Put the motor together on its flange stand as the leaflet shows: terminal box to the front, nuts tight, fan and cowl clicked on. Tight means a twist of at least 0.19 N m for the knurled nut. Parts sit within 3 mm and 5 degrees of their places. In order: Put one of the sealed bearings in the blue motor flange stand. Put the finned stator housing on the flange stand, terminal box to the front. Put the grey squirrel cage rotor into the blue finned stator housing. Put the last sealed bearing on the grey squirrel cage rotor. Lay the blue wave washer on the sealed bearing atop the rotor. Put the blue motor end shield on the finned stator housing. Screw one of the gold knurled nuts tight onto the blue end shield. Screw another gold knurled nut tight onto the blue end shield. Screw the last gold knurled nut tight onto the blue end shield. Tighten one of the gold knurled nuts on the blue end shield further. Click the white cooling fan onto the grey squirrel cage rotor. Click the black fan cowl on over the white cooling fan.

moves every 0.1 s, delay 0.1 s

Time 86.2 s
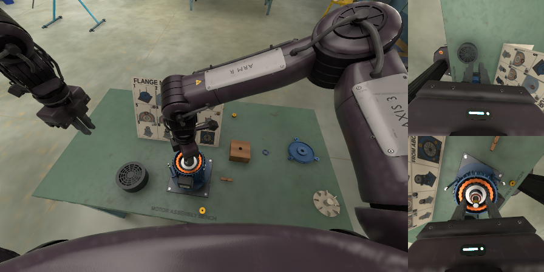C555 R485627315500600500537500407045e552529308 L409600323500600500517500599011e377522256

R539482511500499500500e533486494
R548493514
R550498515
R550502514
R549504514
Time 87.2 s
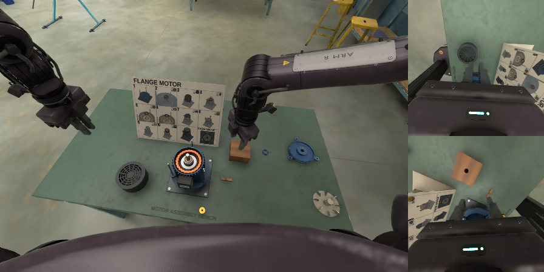C555 R533628330500600500538500408050e589524298 L409600323500600500517500599011e377522257

R542527512e520519493
R542527512e520524493
R542527512e518526493
R542528511e515524493
R541528511500499500500e513524493
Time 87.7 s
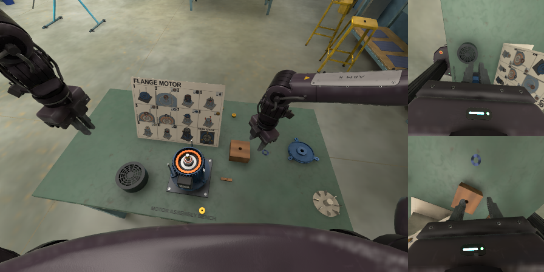C555 R555643337500600499539499408050e601535293 L408600323500600500517500599011e377522256

R540528512e511522494
R538528511
R528526508501500500500
R517522504
R507515501
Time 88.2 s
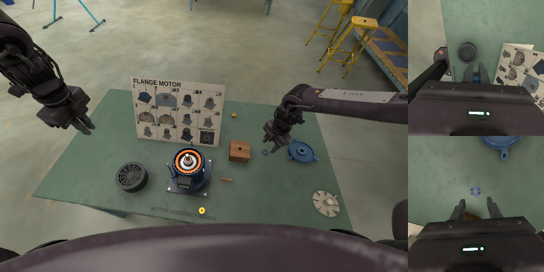C555 R574660343500600499540499408050e605547291 L408600323500600500517500599011e376522256

R502509499
hold
hold
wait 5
R499500499
hold
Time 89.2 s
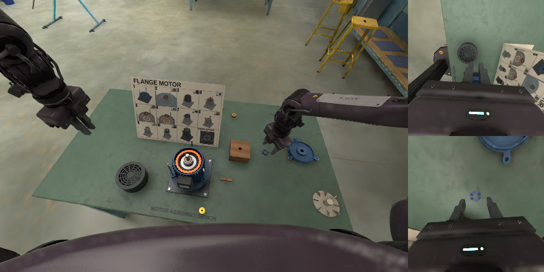C555 R575663344500600500540500408050e605549291 L408600323500600500517500599011e377522256

R499499499
hold
hold
R500504499
R499509499
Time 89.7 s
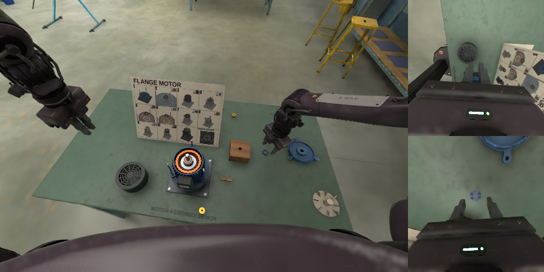C555 R575663344500600500540500408050e605549291 L408600323500600500517500599011e377522256

R499514499
R499517499
R499515499
R499510499
R500507499e498509500
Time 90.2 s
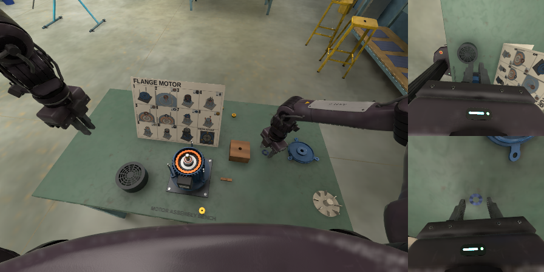C555 R574671343500600499540499408050e602553293 L408600323500600500517500599011e377522256

R500506498e498510501
R501504499e497506502
Re497503502
hold
R500501499500500500477
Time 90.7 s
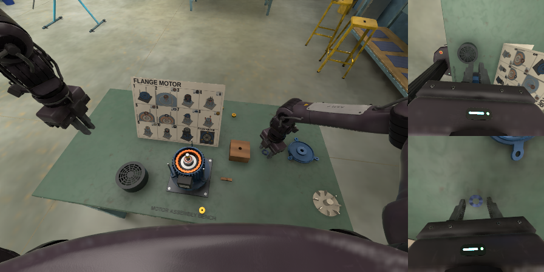C555 R574672344500600500540500408050e602555293 L409600323500600500517500599011e377522257

hold
hold
hold
R501501498
hold
hold
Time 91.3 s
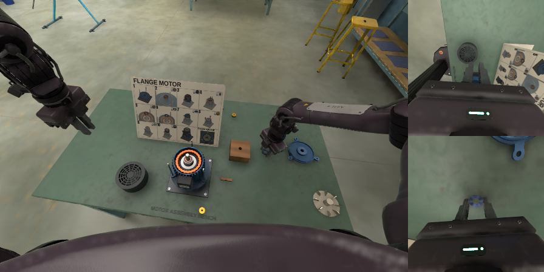C555 R574672344500600500540500408032e602555293 L409600323500600500517500599011e377522257

hold
R500494498
R499484498
R494469498
R488458495
R479455492
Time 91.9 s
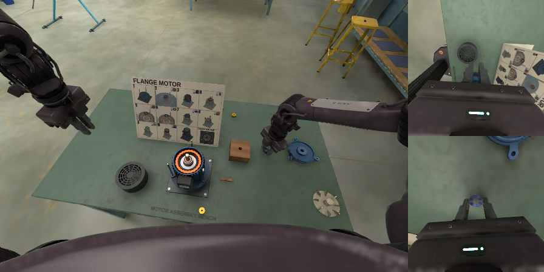C555 R572665343500600500540500408032e604552291 L408600323500600500517500599011e376522256

R470459489
R462465487499501500500
R458470486e485486512
R456472486e484487513
R456472485
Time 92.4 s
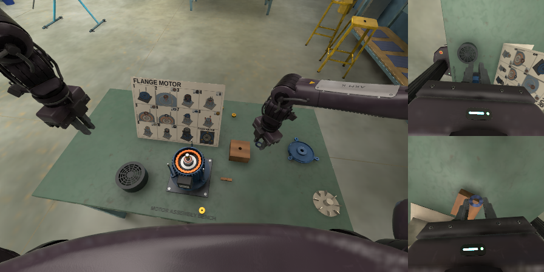C555 R555644338500600500539500408032e604543292 L408600323500600500517500599011e377522257

R457472485
R457471486500501500500e475480515
R457472485e468471515
R456472485e467472513
R455475485e466475511
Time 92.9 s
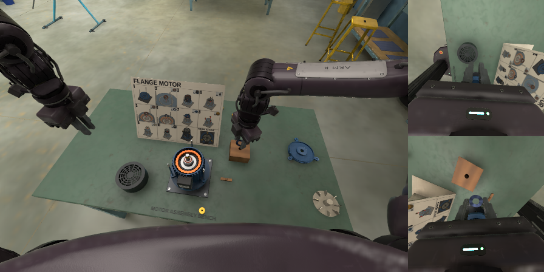C555 R531629330500600500538500408032e592533299 L409600323500600500517500599011e377522256

R454479485e463478510
R453485483500501500500e461488511
R451489483e460495511
R451492484e458498509
R452494484e456495505
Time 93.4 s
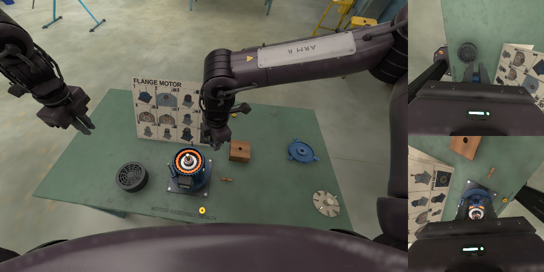C555 R505619322501600500537500407032e572524305 L409600323500600500517500599011e377522257

R459496485500501501500e460491501
R469497488e468493499
R483500493e482500500
R494503497
R499503499
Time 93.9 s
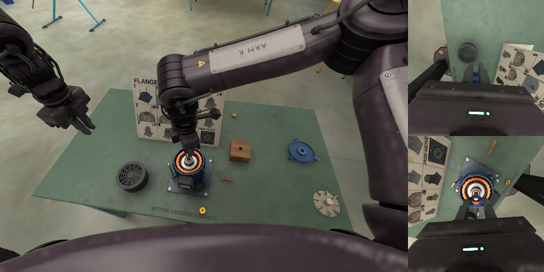C555 R485618315500600500537500407032e554521306 L409600323500600500517500599011e378522257

hold
hold
hold
hold
hold
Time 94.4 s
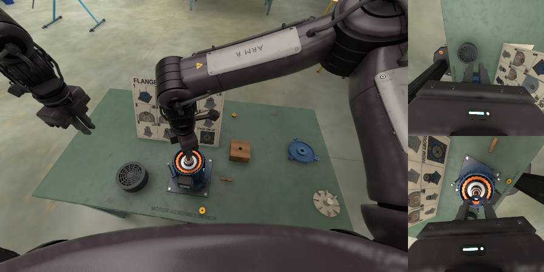C555 R485618315500600500537500407032e553522306 L409600323500600500517500599011e377522257

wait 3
R502499499
hold
R502500499
hold
hold
R500504498
R498509497
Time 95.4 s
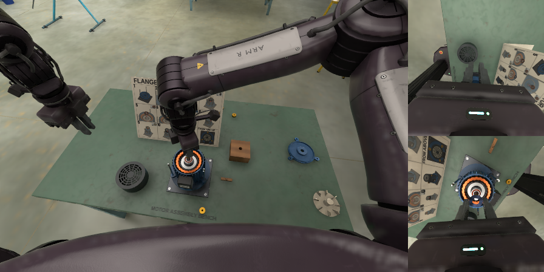C555 R485619315500600500537500407032e554522306 L409600323500600500517500599011e377522257

R498512497
R499514498
R500515499
R501515499
R501517498
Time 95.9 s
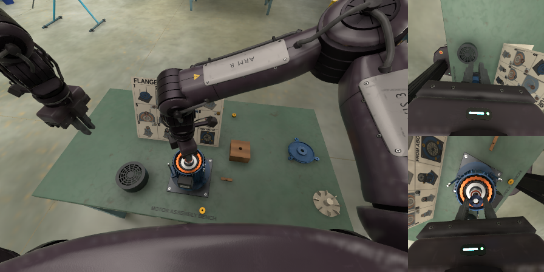C555 R484625315500600500537500407032e552526307 L409600323500600500517500599011e377522257

R501518499
R501514499
R501509499
hold
hold
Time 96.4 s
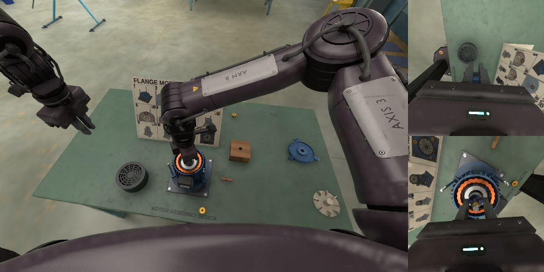C555 R484633315500600500537500407032e550531308 L409600323500600500517500599011e377522257

hold
hold
R501500499
hold
hold
hold
R501499499
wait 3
R501500499500500500514
R501501499500500500511
hold
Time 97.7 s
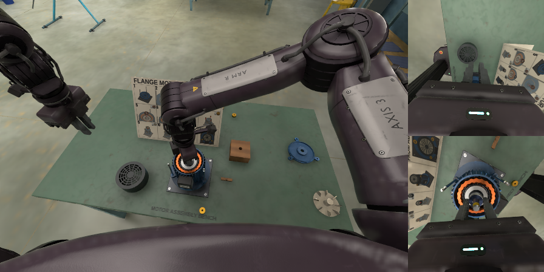C555 R484633315500600500537500407032e550531308 L409600323500600500517500599011e377522257

hold
R501501498
hold
hold
hold
hold
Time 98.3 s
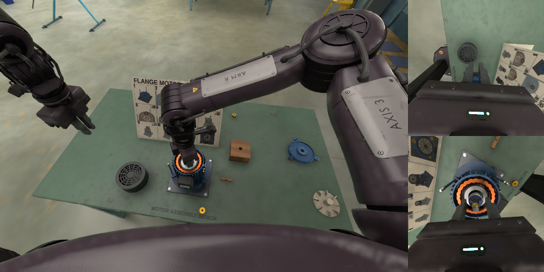C555 R484634315500600500537500407043e550531308 L409600323500600500517500599011e377522257

R502492500
R502484500500500500519
R506473500
R513465501
R528473505500499500500
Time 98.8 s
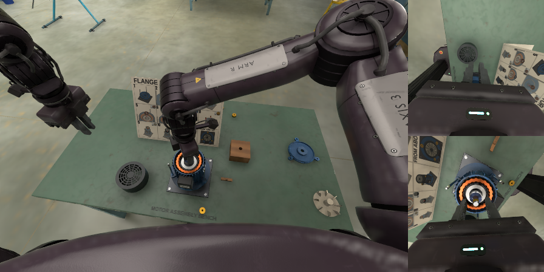C555 R486625315500600500537500407043e552527307 L409600323500600500517500599011e378522256

R543487508e537489494
R551496510500499500500e541492492
R551499510500498500500
R551501509
R551503509500499500500
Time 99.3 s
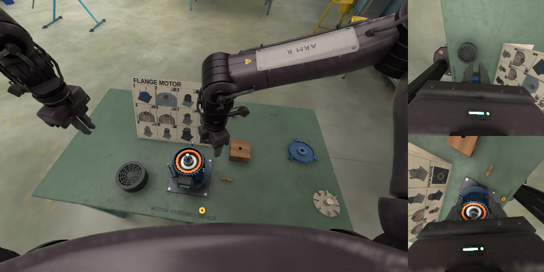C555 R509620320500600500539500408062e573521303 L409600323500600500517500599011e377521257

R550506509500499500500
R550510509e531504486
R550513509500499499500e528504486
R549515509500498500500e527507485
R548516510500498500500e527511485
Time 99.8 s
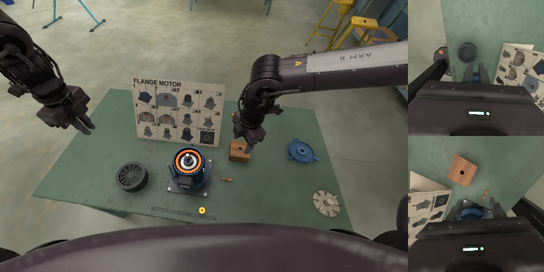C555 R536625326500600500541500409062e593523295 L409600323500600500517500599011e377522257

R548516510e528520485
R549517509500499500500e526519484
R549517508e522517484
R548516509501499499500e519517485
R547516509500498499500e517519486
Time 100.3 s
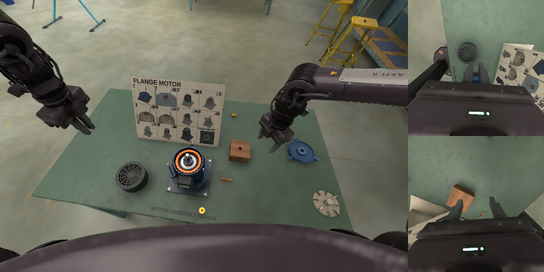C555 R562635332500600499543500410062e608532285 L408600323500600500517500599011e377522256

R547516509e514517487
R548516509500499500500
R548516509501499500500e508512491
R547516510501499500500e507514493
R547516509
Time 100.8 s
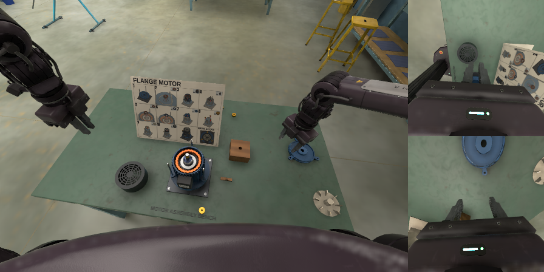C555 R589643337500600499546500411062e616539278 L408599323500600500517500599011e377521256

R547516509500499499500
R547516509501498499500e498514503
R544515509e498512505
R535516505500499500500e493509509
R522514504e492509510
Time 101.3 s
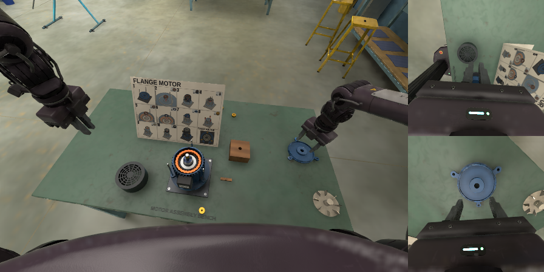C555 R614653343500600500548500412062e617547277 L408600323500600500517500599011e376522256

R511511502
R503507500
R499503499
hold
hold
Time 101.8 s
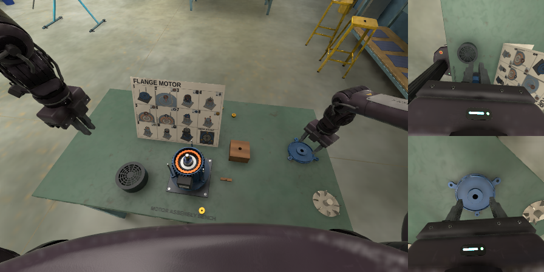C555 R618658344500600499548499412062e615550280 L408600323500600500517500599011e376522256

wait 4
R498499499
hold
hold
R499499498
hold
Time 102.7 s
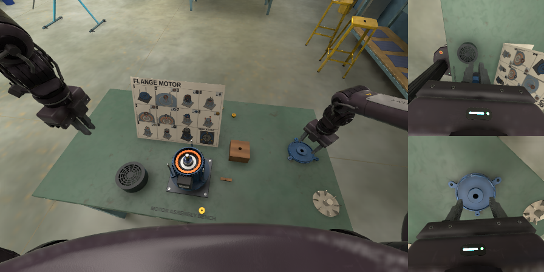C555 R618658344500600499548499412062e615550280 L408600323500600500517500599011e376522256

hold
R499504499
R499511499
R498518499
R498521499
